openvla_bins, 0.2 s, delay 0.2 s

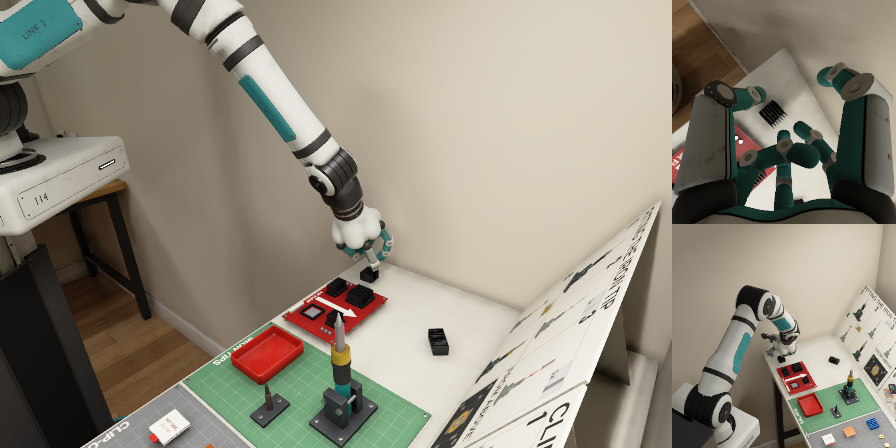R 73 72 895, 32 65 69, 78 23 -58, 42, tips 0 -46 147, 66 -21 147, 12 17 147, -12 16 147, 20 7 93. Base. Camera 1324, -5 -90 -42

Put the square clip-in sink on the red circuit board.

128 137 132 128 128 128 68 128 128 128 128 128 128 128 128 128 128 128 128 128 128 128 128 128 128
